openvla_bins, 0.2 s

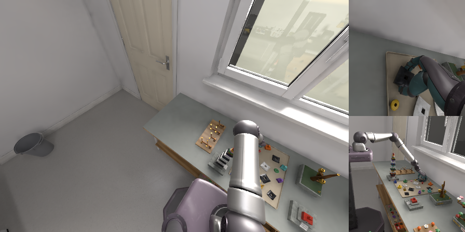R 649 233 964, 0 59 80, 96 -23 17, 55, tips 15 12 124, 23 81 126, 7 82 125, -10 41 58, -21 40 52. Base. Camera 933, 0 -60 -80

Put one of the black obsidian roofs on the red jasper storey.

128 118 115 128 128 128 107 128 128 128 128 128 128 128 128 128 128 129 127 128 128 128 128 128 128
